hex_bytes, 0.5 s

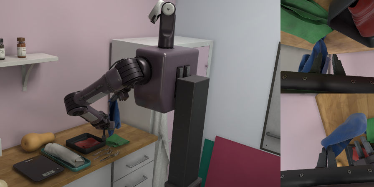R -137 569 1824, -55 70 45, 42 70 -58, 2. L -166 749 1778, 2 57 82, -100 -1 3, 25. Base. Camera 1708, 2 27 96, 100 -6 0

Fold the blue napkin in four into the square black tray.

8057FF801800800800F9077880B9198098087F7C5C800800800
